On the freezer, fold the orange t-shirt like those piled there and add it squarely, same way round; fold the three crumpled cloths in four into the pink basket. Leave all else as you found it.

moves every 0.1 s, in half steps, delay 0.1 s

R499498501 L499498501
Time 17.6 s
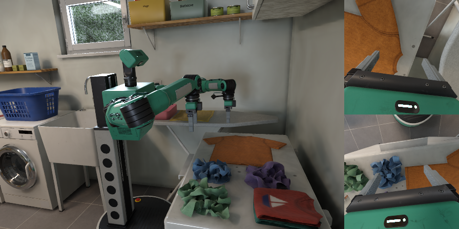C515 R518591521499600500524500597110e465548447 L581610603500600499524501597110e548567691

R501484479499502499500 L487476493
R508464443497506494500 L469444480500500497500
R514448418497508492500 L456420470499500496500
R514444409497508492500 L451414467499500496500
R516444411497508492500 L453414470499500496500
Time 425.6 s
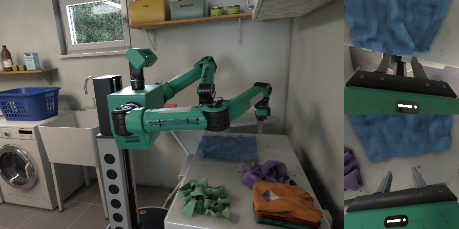C515 R606605539502599510524489596050e537563471 L539605557500600500475500403049e554525645

R510462541 L504462541e479496549
R500486514501500499500
R499498496
hold
hold
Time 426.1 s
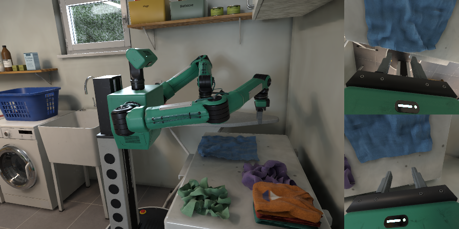C515 R609597549503599513524486596050e539560480 L541597566500600500475500403049e549524656

hold
R496498501
L499498496
hold
hold
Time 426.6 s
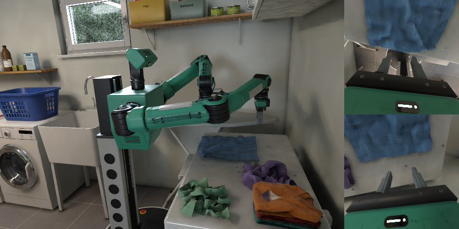C515 R609597549503599513524486596050e539560480 L541597566500600500475500403049e549524656

hold
R492534503497502500500 L490534501
R489570506493502501500 L482570501500502500500e521528487
R487592507492502503500 L480590500e527534479
R489588506492502503500 L479588499500502500500e528536477
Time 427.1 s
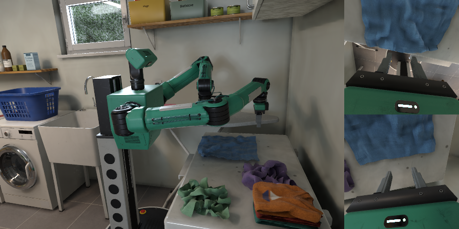C515 R608604549503599511525489596050e539563480 L539604566500600500475500403049e551526655

R486586506490502501500 L477586500500502500500e528540475
R486584506490502501500 L477584500e527542473
R486586506490502501500 L479586501499502499500e525544472
R487584504492502503500 L480582500499504499500
R493562504 L487562499
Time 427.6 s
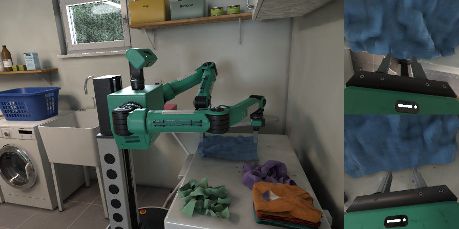C515 R605628551501600502527498596050e540573483 L534628566500600500473500404049e558536648

R496538501 L493538499
R497514497 L497516500
hold
hold
R499506499500500500493 L499504499501500501494
